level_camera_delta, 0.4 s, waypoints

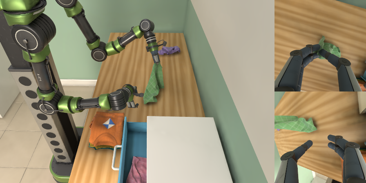R -19 832 844, 31 84 45, -15 51 -85, 40, tips 0 -29 146, 12 28 147, -12 28 147. L 118 765 1109, 26 96 5, 11 2 -99, 0, tips 0 5 142, 12 -8 145, -12 -6 144. Base. Camera 1765, -1 67 74, 100 1 0

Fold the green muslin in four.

R500500500500500500499t500501500i500500500m500500500 L507519557503499500500t500487493i500515493m500512494 B500500500
